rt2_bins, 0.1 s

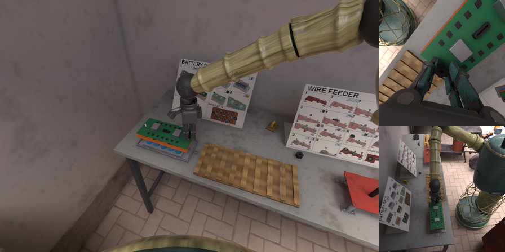R 655 133 119, 0 0 -100, 95 31 0, 27. Base. Camera 130 16 667, 71 16 -68, 21 -98 0

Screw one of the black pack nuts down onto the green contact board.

0 128 128 128 129 128 86 233 128 128 128
